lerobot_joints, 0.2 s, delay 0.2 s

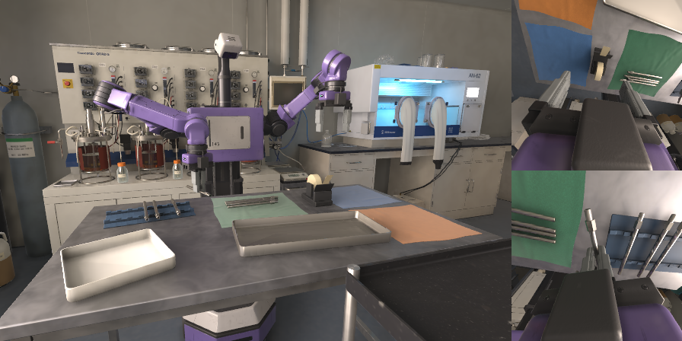R joints 126 47 53 124 -51 -84 66, 410 -165 77, 0 -1 -100, 41 -91 1, 9. L joints 151 42 39 89 -14 -110 63, 509 292 281, 0 0 -100, 0 -100 0, 94. Torso joints 715. Base. Camera 1364 -243 330, -94 28 -20, 29 96 0
{"right_j1.pos": 125.6, "right_j2.pos": 47.1, "right_j3.pos": 53.3, "right_j4.pos": 123.6, "right_j5.pos": -50.6, "right_j6.pos": -83.6, "right_j7.pos": 65.8, "right_grip.pos": 10, "left_j1.pos": 150.9, "left_j2.pos": 41.7, "left_j3.pos": 39.2, "left_j4.pos": 88.8, "left_j5.pos": -13.9, "left_j6.pos": -109.8, "left_j7.pos": 62.7, "left_grip.pos": 100, "t1.pos": 715.2, "forward.pos": 0.0, "left.pos": 0.0, "turn_left.pos": 0.0}

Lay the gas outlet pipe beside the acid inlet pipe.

{"right_j1.pos": 119.9, "right_j2.pos": 38.6, "right_j3.pos": 60.2, "right_j4.pos": 119.6, "right_j5.pos": -50.1, "right_j6.pos": -83.6, "right_j7.pos": 53.0, "right_grip.pos": 0, "left_j1.pos": 150.9, "left_j2.pos": 41.7, "left_j3.pos": 39.2, "left_j4.pos": 88.7, "left_j5.pos": -13.8, "left_j6.pos": -109.9, "left_j7.pos": 62.7, "left_grip.pos": 100, "t1.pos": 714.9, "forward.pos": -0.1, "left.pos": 0.0, "turn_left.pos": 0.0}
